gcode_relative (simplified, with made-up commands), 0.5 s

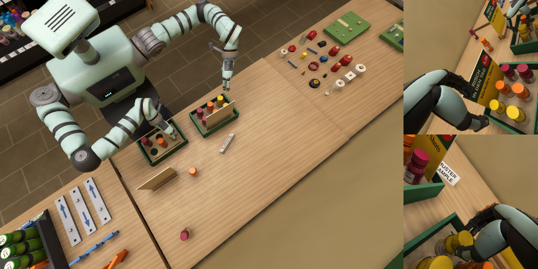R 384 92 113, 0 0 -100, 98 20 0, 29, tips 13 17 105, 18 58 105, 3 59 105. L 381 421 242, 0 0 -100, -81 58 0, 45, tips 12 -10 104, 17 -68 106, 4 -68 105. Base. Camera 743 86 956, -30 14 -95, 58 81 -6

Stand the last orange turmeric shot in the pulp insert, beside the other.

T1 G91 G1 X94.3 Y-7.9 Z34.0 A0.1 B0.1 C-5.5 S54.4
T1 M100 (thumb) -0.1 -9.2 0.0
T1 M100 (index) 0.0 10.9 0.0
T1 M100 (middle) 0.0 10.9 0.0
T2 G91 G1 X0.0 Y0.0 Z0.0 A0.0 B0.0 C0.0 S45.4
